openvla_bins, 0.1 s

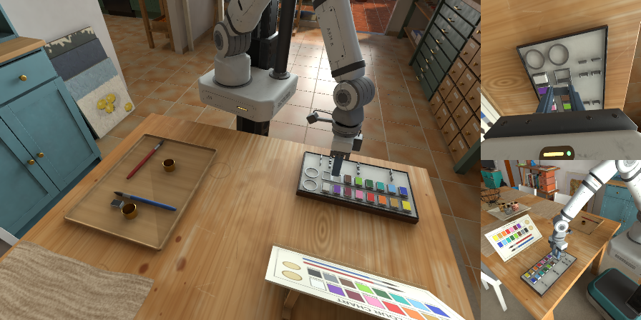R 277 23 704, 6 79 60, 41 -57 71, 29. Camera 574, 1 -72 -70

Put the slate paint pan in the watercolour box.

130 130 130 129 124 123 64
